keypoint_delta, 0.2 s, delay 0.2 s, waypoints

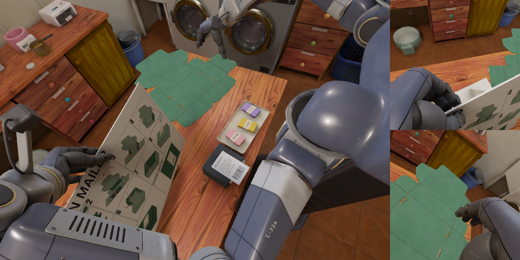R 13 449 585, 0 100 0, -76 0 65, 96, tips 15 -12 123, 21 106 124, 4 106 125, -13 107 122, -28 104 102. L -237 362 149, 43 81 40, 87 -26 -41, 0, tips 16 -41 123, 21 -54 124, 3 -51 125, -12 -49 122, -27 -51 109. Base. Camera 1550, -9 87 49, 99 10 0

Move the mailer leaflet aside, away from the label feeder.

R500500500499501500499501500 L494507481485499518483499513t502471485i499515493m501510494r500503498l500500500 B501500500
